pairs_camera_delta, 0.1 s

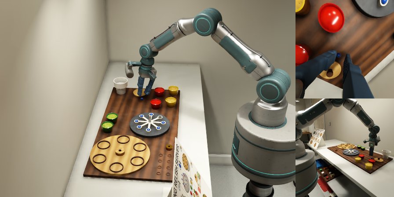R -39 -29 2120, -18 87 46, -91 2 -41, 24. Base. Camera 2026, 0 -85 -53

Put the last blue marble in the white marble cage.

position x=+0 y=+22 z=+13 rotation rx=-0.1 ry=+0.0 rz=-0.1 | base forward=+0 left=+0 turn_left=+0.0
